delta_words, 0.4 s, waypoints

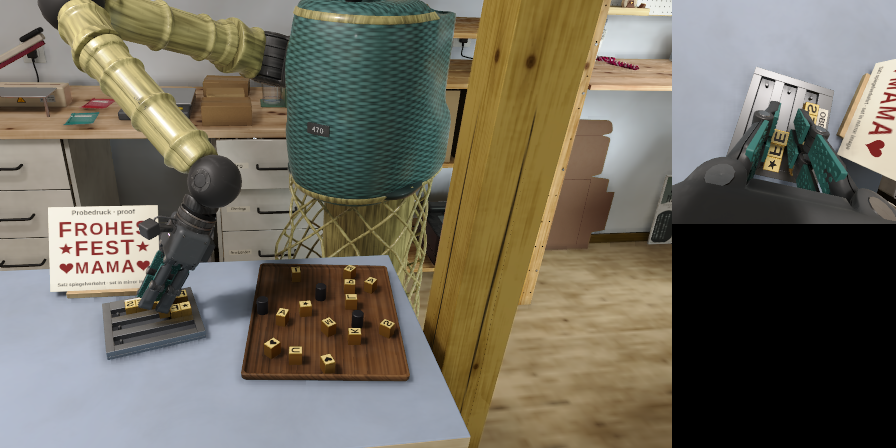R -287 555 755, -45 87 -20, -40 0 92, 21. Base. Camera 1460, 2 47 88, 100 -4 0

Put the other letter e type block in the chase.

R right 2 down 13 away 1 tipaway 0 close 21 B500500500
